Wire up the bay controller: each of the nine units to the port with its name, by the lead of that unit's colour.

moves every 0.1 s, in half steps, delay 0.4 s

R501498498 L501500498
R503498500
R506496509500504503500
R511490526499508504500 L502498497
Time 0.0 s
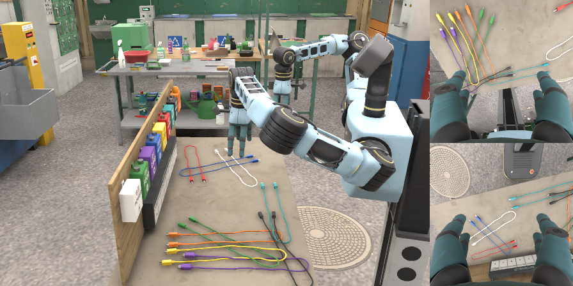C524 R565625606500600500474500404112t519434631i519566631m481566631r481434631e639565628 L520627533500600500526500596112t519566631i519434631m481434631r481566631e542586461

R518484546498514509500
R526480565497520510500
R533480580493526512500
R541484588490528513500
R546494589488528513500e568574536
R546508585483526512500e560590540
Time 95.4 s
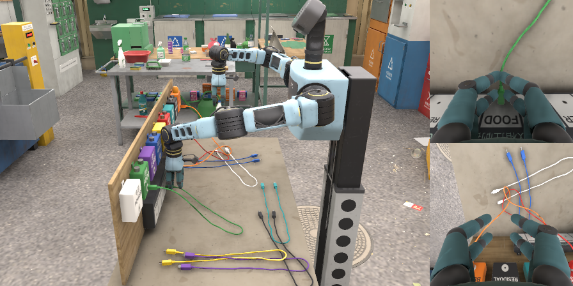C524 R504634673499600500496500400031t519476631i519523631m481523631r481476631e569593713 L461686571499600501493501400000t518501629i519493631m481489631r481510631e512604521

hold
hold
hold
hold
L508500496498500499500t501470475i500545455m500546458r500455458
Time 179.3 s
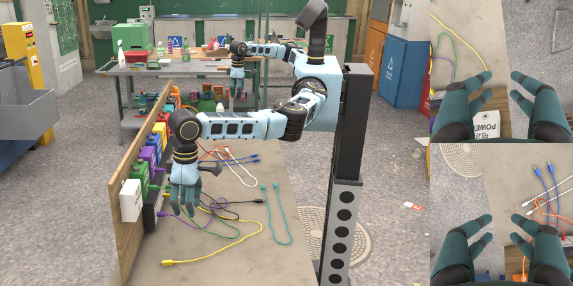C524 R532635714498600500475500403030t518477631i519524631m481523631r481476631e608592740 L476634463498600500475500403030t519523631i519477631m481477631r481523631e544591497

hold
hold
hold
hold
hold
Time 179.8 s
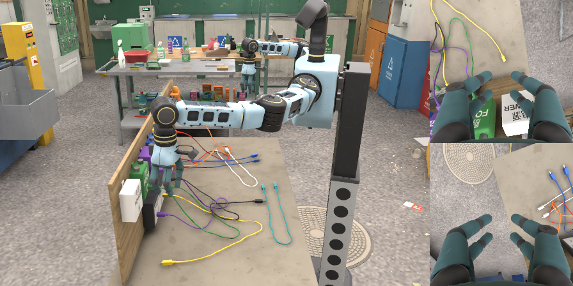C524 R542635724498600501468500405030t518477631i519524631m481523631r481476631e616592744 L467634478498600501468500405030t519523631i519477631m481477631r481523631e539591505

L509506502500498500500
L516520499500494500500
L531546496500486500500
L545572496500478500500
L552602497500468500500
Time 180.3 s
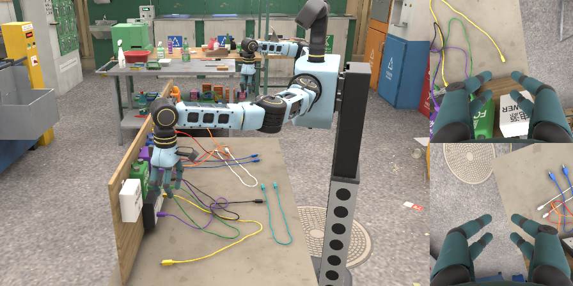C524 R542634724498600501468500405030t518477631i519524631m481523631r481476631e616592744 L467635478498600501468500405030t519523631i519477631m481477631r481523631e539591505

L551624498500462500500
L527636500502460501500
L499640504502460501500
L472638507502462501500
L457632508500466500500
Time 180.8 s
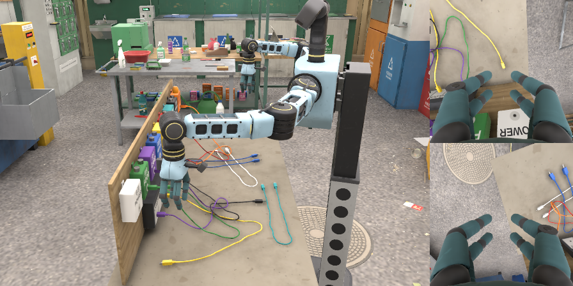C524 R542634723498600501468500405030t518477631i519524631m481523631r481476631e616592744 L474649477498600500482500402030t519523631i519477631m481477631r481523631e549596499

L461612506499474502500
L469590504498482503500
L486558502
L494532501
L500514500
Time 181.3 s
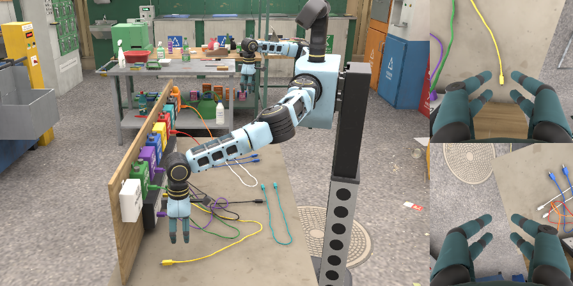C524 R542634724498600501468500405030t518477631i519524631m481523631r481476631e616592744 L471679478499600501510501401030t519523631i519477631m481477631r481523631e538600506

hold
hold
L500498503500500500500
hold
L502496501
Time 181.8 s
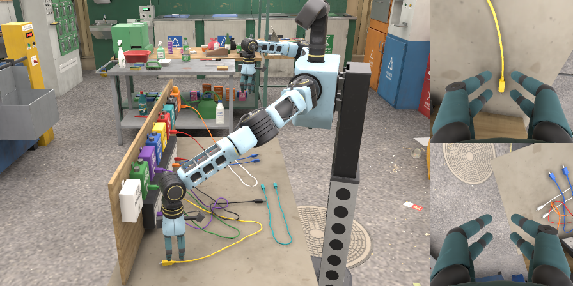C524 R542634723498600501468500405030t518477631i519524631m481523631r481476631e616592744 L469690478498600500516500401030t519523631i519477631m481477631r481523631e533604510

hold
L503506500500504500500t500495500i500505500m500504500r500496500
L506524499500510500500
L507538500500512500500t500495500i500505500m500504500r500496500
L506538499t500495500i500505500m500504500r500496500
L504528501t500495500i500505500m500504500r500496500
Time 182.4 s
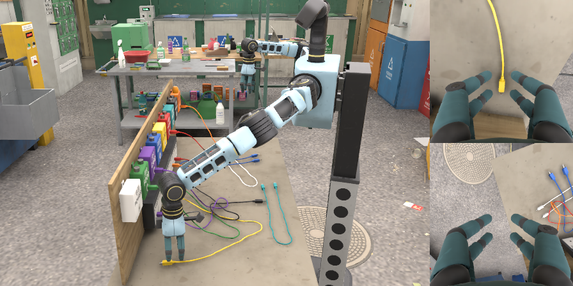C524 R542634724498600501468500405030t518477631i519524631m481523631r481476631e616592744 L468690478498600500516500401030t519523631i519477631m481477631r481523631e532604510

L503514500t500495500i500505500m500504500r500496500
Lt500495500i500505500m500504500r500496500
Lt500495500i500505500m500504500r500496500
Lt500495500i500505500m500504500r500496500
Lt500495500i500505500m500504500r500496500
